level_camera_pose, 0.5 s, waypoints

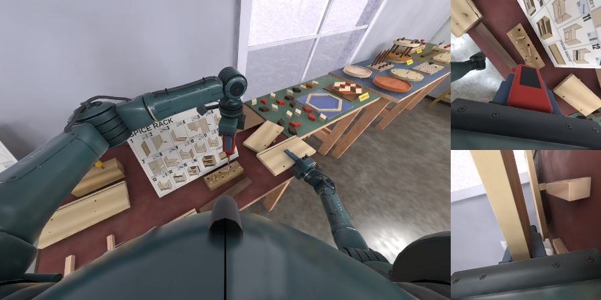R 292 553 463, -51 0 86, 0 100 0, 16. L 16 379 370, 0 100 0, 25 0 97, 42. Base. Head 0 49. Camera 1402, 0 75 66, 100 0 0
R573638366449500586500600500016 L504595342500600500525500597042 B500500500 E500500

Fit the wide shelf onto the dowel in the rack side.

R578628358449499586499600501000 L502588340500600500498500600032
